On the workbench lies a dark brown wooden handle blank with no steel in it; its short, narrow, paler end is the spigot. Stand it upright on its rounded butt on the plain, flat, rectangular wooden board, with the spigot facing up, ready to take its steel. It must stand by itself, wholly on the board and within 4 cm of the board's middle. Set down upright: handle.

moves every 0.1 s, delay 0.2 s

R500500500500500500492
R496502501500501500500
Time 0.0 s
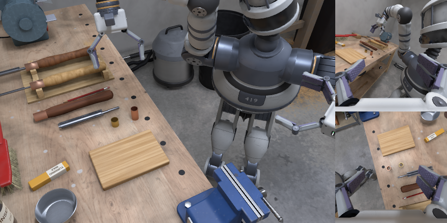C545 R466625426515590459402508481120e523581436 L574619383425507566560467573120e672619385

R490506501500503500483
R484510502499508501500e491504494
R480512503498514502475e490509488
R477513504497518503500e491511486
R475514504497520503486e492510488
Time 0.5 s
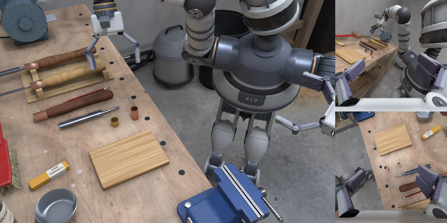C545 R461628427511590457401507490100e520582434 L574619383425507566560467573120e672619385

R474513505497521504500e493507491
R474513505497521504491
R474513505497521504500e492511488
R473514504497521503491e489517483
R473514505498521503500e489518483
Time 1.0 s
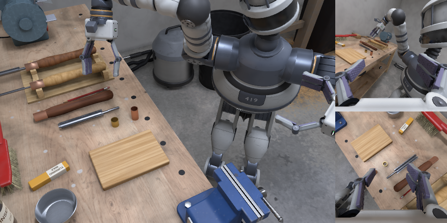C545 R449635429491587452403503524078e516587429 L574619383425507566560467573120e672619385

R474514505498521504491e492515487
R475514505497521504500e495512489
R475514504497521504491e495512489
R475514504497521503500e495513489
R476515503497520503500e496515488
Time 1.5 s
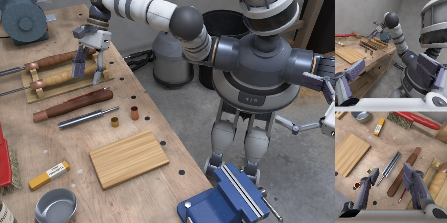C545 R436641431470584455417500555052e512594423 L574619383425507566560467573120e672619385

R477516503497521504500
R478515503497521504500
R479516502497521504500
R480516501497520503500
R483516500498516503500
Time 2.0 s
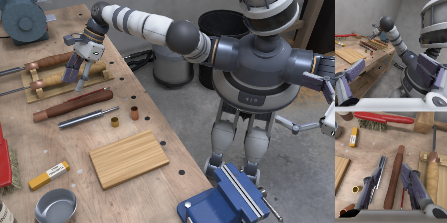C545 R425649432452580464440500580052e510601417 L574619383425507566560467573120e672619385

R486515500499511502500
R490511499500506501500e495512494
hold
hold
hold
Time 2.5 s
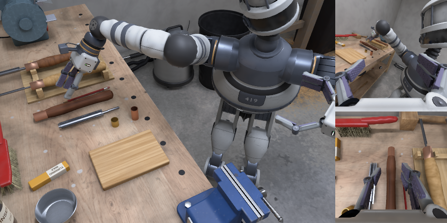C545 R419654432444578472454500589052e509606414 L574619383425507566560467573120e672619385

hold
R498505499500500498495
R496512498502500496500
R493521497504500492500
R492527496506500488500
R493529496506500487500e479514501
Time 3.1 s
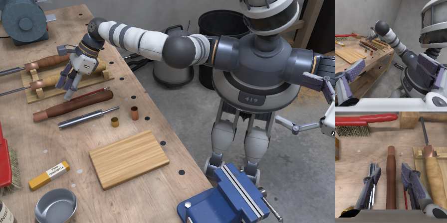C545 R418657432447580473455500589051e506608413 L574619383425507566560467573120e672619385

R495526497506500488500e481516500
R497522498504500492500
R498516499
R499509500
R500503500
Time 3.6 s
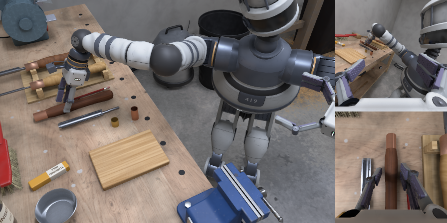C545 R415669430462591481455500589047e498614413 L574619383425507566560467573120e672620385

hold
R500500499500500500460
R500500500500500500460
R500500500500500500460
R500500500500500500460
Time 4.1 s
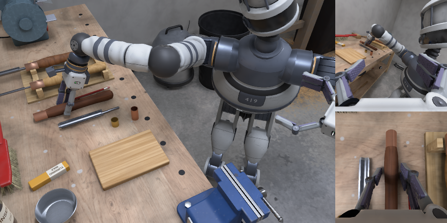C545 R415671430462590481455500589045e498615413 L574619383425507566560467573120e672620385

R500500500500500500490
R500500500500500500490
R500500500500500500490
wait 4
R500493500
R500486499499499500500
R503478495495496501500
R506474492491492502500e504480509
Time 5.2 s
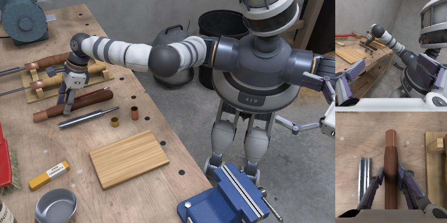C545 R415670430462590480455500589033e498613414 L574619383425507566560467573120e672620385

R508470490487490503500e504476512
R509468490486489503500e502475515
R509469491485489503500e501475517
R509471492487489503500
R507477494490492502500
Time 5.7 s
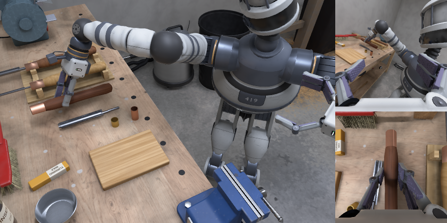C545 R418657426463584460443513581033e500603420 L574619383425507566560467573120e672619385

R505483496493494501500
R503491498
hold
hold
hold
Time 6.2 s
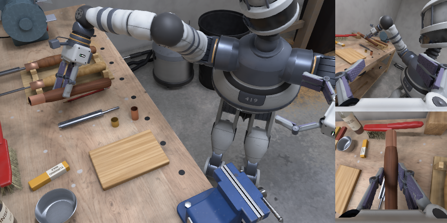C545 R421648424466577446434521572033e500597424 L574619383425507566560467573120e672619385

R503497492499499500500
R507493484497497501500
R512486474492494502500
R517481470488490503500e512491503
R519478468485488503500e511490505
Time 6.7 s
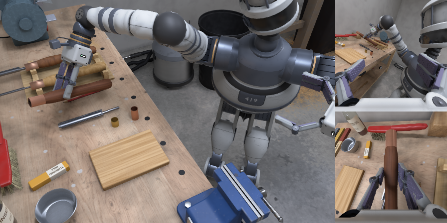C545 R423646418467574441431524569033e503596424 L574619383425507566560467573120e672619385

R521478467484487503500e510490506
R522477467483487504500e509489508
R523477469483486504500e508489508
R523478470483486504500e505490508
R523479472483486503500e503492507
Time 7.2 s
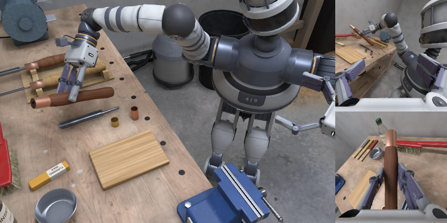C545 R433636403477554419418534546033e508591426 L574619383425507566560467573120e672619385

R523480473483487503500
R523481475483487504500
R522482476483487504500
R522483478484486504500
R522485480484486503500e493500503
